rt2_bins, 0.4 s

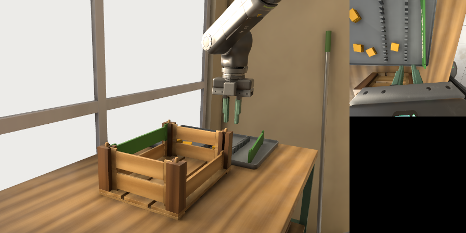R 654 -8 131, 2 -3 -100, -72 -69 0, 21. Base. Camera -106 479 331, 91 -36 -22, -37 -93 2

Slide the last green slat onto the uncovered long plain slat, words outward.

0 131 107 113 134 132 130 207 128 128 128
